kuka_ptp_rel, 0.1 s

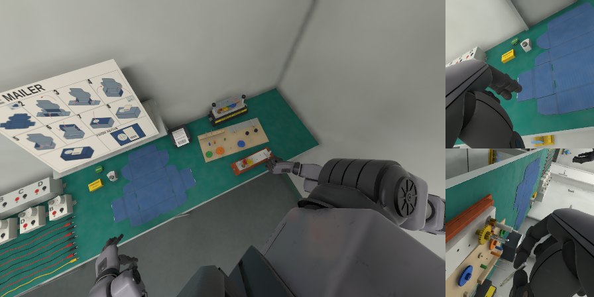R joints -61 29 99 0 33 -62, 174 -393 943, 85 -30 -42, 31 95 -5, 0, tips 15 37 108, 21 52 109, 5 45 63, -12 43 55, -28 40 51. L joints -20 24 124 14 -65 14, 381 347 1005, 0 0 -100, -100 0 0, 96, tips 15 12 123, 26 -105 124, 5 -106 125, -16 -106 122, -40 -102 103. Torso joints 641. Base. Camera 197 -41 1728, 24 -27 -93, -74 -67 0

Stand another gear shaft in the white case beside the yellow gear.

R: PTP_REL {A1 0.28, A2 1.22, A3 1.54, A4 -0.09, A5 -3.81, A6 6.92}
L: PTP_REL {A1 0.04, A2 -0.08, A3 -0.02, A4 -0.03, A5 -0.03, A6 -0.06}
